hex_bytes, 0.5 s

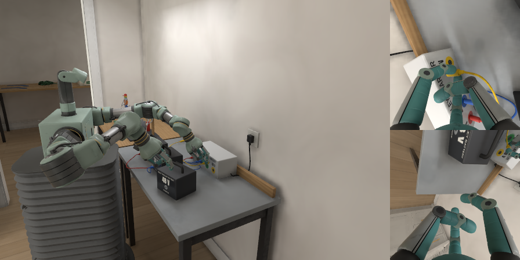R -108 471 949, 53 82 21, 76 -57 30, 31, tips 0 28 102, 18 11 147, -18 11 146. L 60 597 1267, 53 84 -5, -71 41 -57, 18, tips 0 -28 102, 11 1 142, -11 0 142. Base. Camera 685, 0 31 95, 100 -1 0

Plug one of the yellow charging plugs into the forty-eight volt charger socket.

800800800800800800C7C80080080080080080080080080080A89E9538177D77B8D52800800800800800800800800800800800800
